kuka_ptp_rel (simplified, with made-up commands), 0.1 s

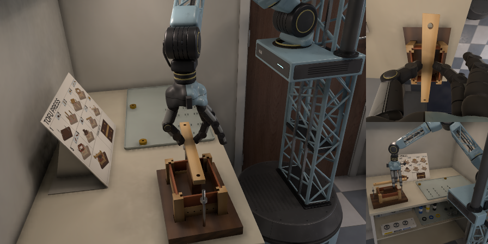R joints -12 50 45 91 -39 55 -109, 614 489 193, -1 3 -100, -100 4 1, 23, tips 0 -23 175, 30 94 176, 0 23 178, -30 96 176. Torso joints 581. Camera 752 1290 687, -13 -87 -48, -98 18 -4

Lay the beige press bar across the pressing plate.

PTP_REL {A1 -0.34, A2 0.63, A3 0.49, A4 -0.74, A5 -0.75, A6 0.67, A7 0.08}
GRIP(8.2)
